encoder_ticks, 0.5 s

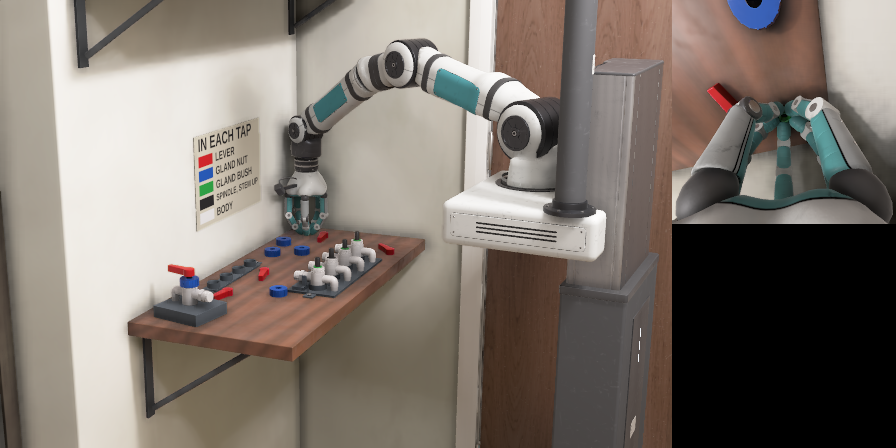R joints 22 67 55 0 57 45, 712 -266 15, 0 0 -100, 39 -92 0, 13, tips 0 -14 146, 14 -4 146, 9 12 147, -9 12 146, -13 -4 146. Torso joints 705. Base. Camera -485 1873 666, 45 -86 -25, -89 -46 0
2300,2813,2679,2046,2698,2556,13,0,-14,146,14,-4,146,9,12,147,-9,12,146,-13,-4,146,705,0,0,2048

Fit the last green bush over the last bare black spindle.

2294,2738,2744,2045,2709,2563,0,0,-6,142,3,-1,140,1,2,140,-2,3,140,-2,-1,140,705,0,0,2048
